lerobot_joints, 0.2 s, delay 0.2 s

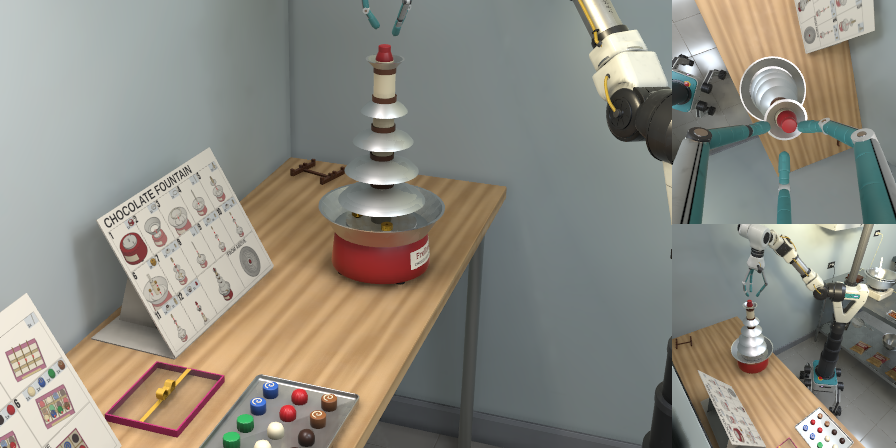R joints 9 134 -4 66 -59 107 -107, 346 -613 549, -1 -16 -99, -13 -98 16, 41, tips 0 -27 200, 23 13 200, -23 14 199. Torso joints 388. Base. Camera 1420 1223 1078, -42 -81 -42, -89 46 0
{"j1.pos": 8.6, "j2.pos": 134.3, "j3.pos": -4.0, "j4.pos": 66.2, "j5.pos": -59.2, "j6.pos": 107.4, "j7.pos": -106.6, "grip.pos": 24, "thumb_x.pos": 0.0, "thumb_y.pos": -27.1, "thumb_z.pos": 199.7, "index_x.pos": 23.3, "index_y.pos": 13.4, "index_z.pos": 199.8, "middle_x.pos": -23.4, "middle_y.pos": 13.9, "middle_z.pos": 199.3, "t1.pos": 388.0, "forward.pos": 0.0, "left.pos": 0.0, "turn_left.pos": 0.0}

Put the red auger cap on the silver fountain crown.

{"j1.pos": 13.7, "j2.pos": 138.4, "j3.pos": -2.5, "j4.pos": 78.7, "j5.pos": -53.8, "j6.pos": 107.6, "j7.pos": -95.7, "grip.pos": 24, "thumb_x.pos": 0.0, "thumb_y.pos": -27.0, "thumb_z.pos": 199.8, "index_x.pos": 22.8, "index_y.pos": 12.9, "index_z.pos": 199.8, "middle_x.pos": -23.5, "middle_y.pos": 14.0, "middle_z.pos": 199.2, "t1.pos": 387.9, "forward.pos": 0.0, "left.pos": 0.2, "turn_left.pos": 0.0}
